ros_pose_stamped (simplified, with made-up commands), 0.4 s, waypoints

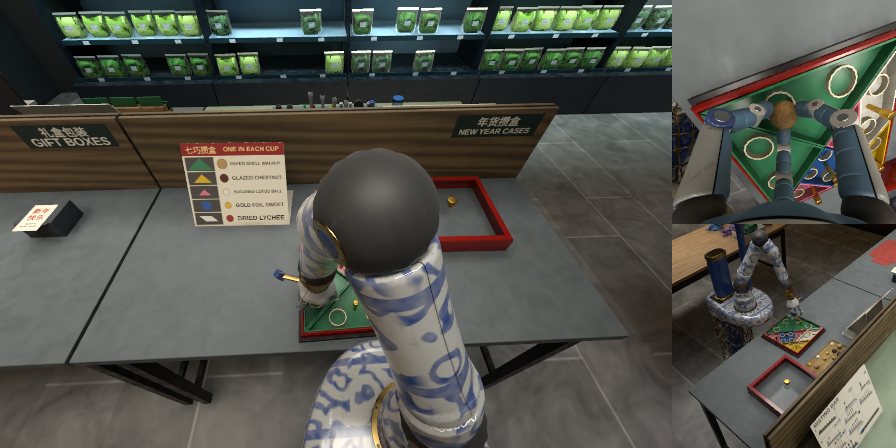R 365 183 59, 25 6 -97, 69 -72 13, 27, tips 0 -22 146, 19 11 146, -19 10 146. Base. Camera 18 147 750, 65 -3 -76, -5 -100 0
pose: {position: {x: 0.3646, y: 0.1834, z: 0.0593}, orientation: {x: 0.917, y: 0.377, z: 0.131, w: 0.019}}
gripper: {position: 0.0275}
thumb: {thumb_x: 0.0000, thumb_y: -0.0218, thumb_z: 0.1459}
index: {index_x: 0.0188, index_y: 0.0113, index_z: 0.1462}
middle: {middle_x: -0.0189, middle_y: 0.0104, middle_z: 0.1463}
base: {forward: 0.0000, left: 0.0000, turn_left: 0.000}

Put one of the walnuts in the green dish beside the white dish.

pose: {position: {x: 0.3655, y: 0.1823, z: 0.0494}, orientation: {x: 0.917, y: 0.377, z: 0.131, w: 0.019}}
gripper: {position: 0.0131}
thumb: {thumb_x: 0.0000, thumb_y: -0.0139, thumb_z: 0.1430}
index: {index_x: 0.0082, index_y: 0.0047, index_z: 0.1411}
middle: {middle_x: -0.0084, middle_y: 0.0038, middle_z: 0.1412}
base: {forward: 0.0000, left: 0.0001, turn_left: 0.000}
